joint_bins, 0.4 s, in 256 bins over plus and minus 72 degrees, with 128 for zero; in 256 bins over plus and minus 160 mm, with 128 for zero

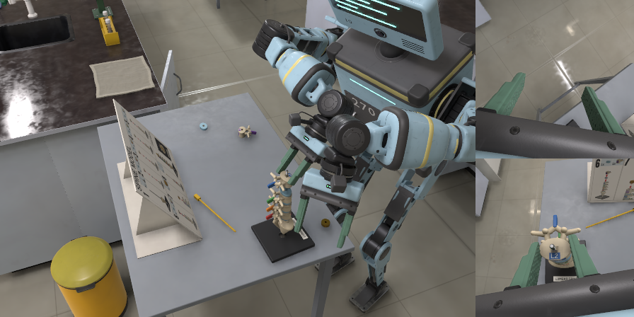R joints 141 -1 -100 87 -106 83 94, 560 74 254, 67 -5 -74, -7 -100 0, 38. L joints 148 31 -109 70 -90 83 62, 674 294 328, 45 22 -87, 45 -90 1, 78. Torso joints 419. Base. Camera 1137 655 1057, -44 -60 -67, -80 61 -2

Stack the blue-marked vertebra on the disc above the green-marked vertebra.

125 128 126 130 125 126 132 67 128 128 128 128 128 128 128 182 128 128 128 128
